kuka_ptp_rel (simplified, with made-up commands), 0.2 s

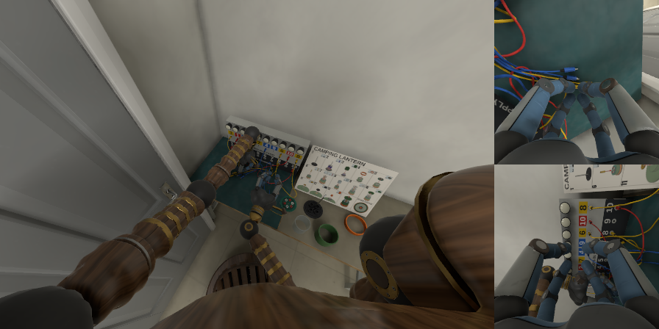R joints 0 -28 -25 113 -103 -59 -42, 511 -223 215, 81 -59 0, 42 57 -71, 36, tips 0 -27 179, 28 0 179, 0 28 179, -28 0 179. L joints -21 44 -27 48 9 -102 21, 694 -76 72, -7 27 -96, -94 30 16, 14, tips 0 17 177, 17 0 177, 0 -16 176, -15 0 177. Torso joints 511. Base. Head -10 54. Camera 107 -15 946, 57 -11 -81, -18 -98 0

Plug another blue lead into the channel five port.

R: GRIP(35.3)
L: PTP_REL {A1 -0.25, A2 0.09, A3 0.11, A4 -0.69, A5 0.22, A6 0.06, A7 -0.05}
L: GRIP(0.0)
L: SET_thumb({thumb_x 0.0, thumb_y -13.7, thumb_z -9.1})
L: SET_index({index_x -19.2, index_y 0.0, index_z -11.7})
L: SET_middle({middle_x 0.1, middle_y 18.4, middle_z -12.1})
L: SET_ring({ring_x 20.6, ring_y 0.0, ring_z -12.2})
